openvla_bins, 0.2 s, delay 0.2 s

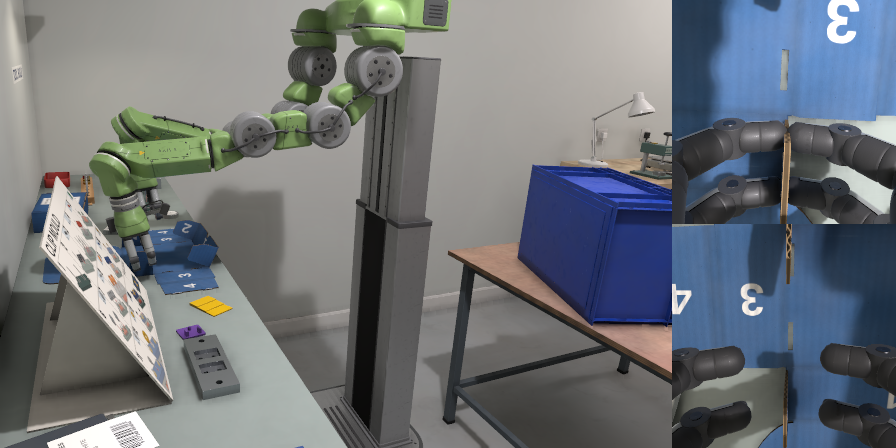R -499 -13 1426, 7 93 36, 46 29 -84, 40, tips 18 -28 130, 18 28 130, -18 28 131, -18 -28 131. L -448 99 1243, 13 92 38, 45 28 -85, 0, tips 18 8 130, 18 -6 130, -18 -7 130, -18 7 131. Base. Camera 505, 5 -95 -29

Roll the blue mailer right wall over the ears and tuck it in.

129 127 128 128 128 128 81 128 128 128 128 128 128 128 128 128 128 128 128 129 128 128 128 128 128 0 128 128 128 128 128 128 128 128 128 128 128 128 128 128 128
